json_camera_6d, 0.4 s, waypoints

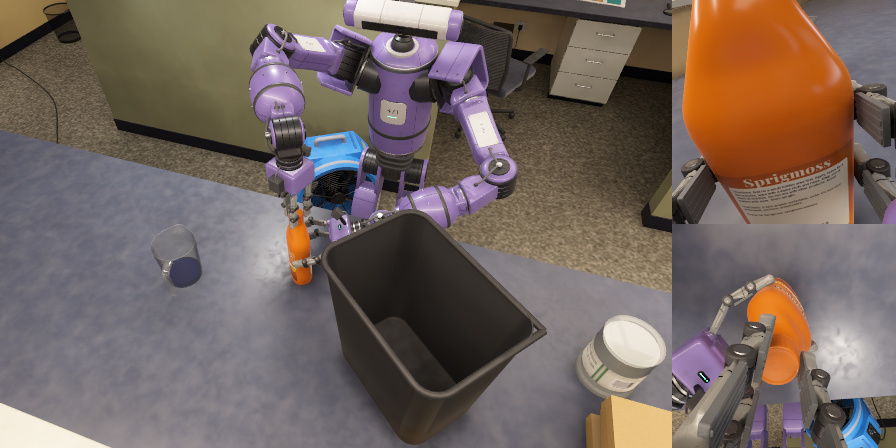R -108 -32 1215, 0 68 73, -80 -44 41, 28. L -109 68 1318, -96 25 12, -11 -73 67, 97. Camera 1124, 0 -68 -73
{"right": {"position": [-0.108, -0.032, 1.215], "rotation": [-0.603, 0.584, -0.543, -0.798, -0.444, 0.408], "gripper": 0.028}, "left": {"position": [-0.109, 0.068, 1.318], "rotation": [-0.262, -0.633, -0.728, -0.106, -0.731, 0.674], "gripper": 0.097}}

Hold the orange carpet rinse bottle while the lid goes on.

{"right": {"position": [-0.104, -0.032, 1.217], "rotation": [-0.976, 0.165, -0.146, -0.220, -0.716, 0.663], "gripper": 0.000}, "left": {"position": [-0.109, 0.068, 1.318], "rotation": [-0.258, -0.635, -0.728, -0.108, -0.730, 0.675], "gripper": 0.087}}
